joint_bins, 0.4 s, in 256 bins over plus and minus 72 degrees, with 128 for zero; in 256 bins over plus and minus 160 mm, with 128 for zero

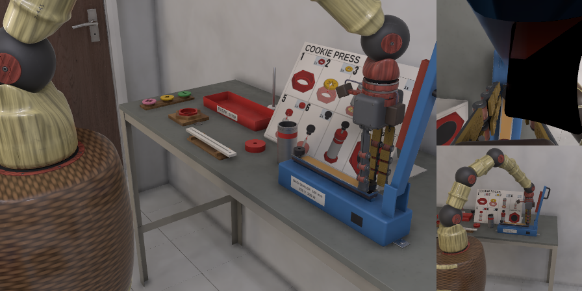R joints 30 31 27 74 0 47 48, 608 -337 927, 0 0 -100, -98 -20 0, 33. Torso joints 252. Base. Camera -62 -942 1385, 43 81 -40, 87 -49 -3

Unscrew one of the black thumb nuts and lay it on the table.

128 128 128 127 128 129 205 64 128 128 128 128
